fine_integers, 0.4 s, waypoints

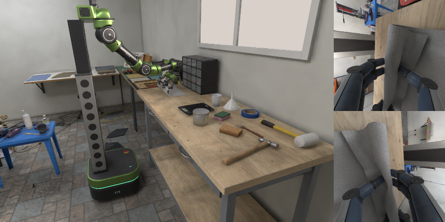R 546 -65 66, -77 0 -64, -63 4 77, 9, tips 0 -19 143, 12 7 148, -12 7 148. L 544 69 66, -78 0 -63, 63 3 -77, 23, tips 0 24 145, 12 -17 146, -12 -15 146. Base. Camera -2 -1805 547, 28 89 -36, 95 -32 -3
54626,-6463,6645,16579,-17225,-7829,875,0,-1867,14265,1152,711,14762,-1151,725,14790,54430,6885,6585,-16636,-17119,7866,2294,0,2429,14471,1152,-1685,14595,-1151,-1466,14643,0,0,0

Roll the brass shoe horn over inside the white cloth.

56198,-6472,4941,16397,-17027,-8062,0,0,-279,13675,1151,-1100,13823,-1151,-1189,13836,56004,6888,4866,-16471,-16967,8045,853,0,197,13595,1151,16,13977,-1152,230,13910,5,-5,-1
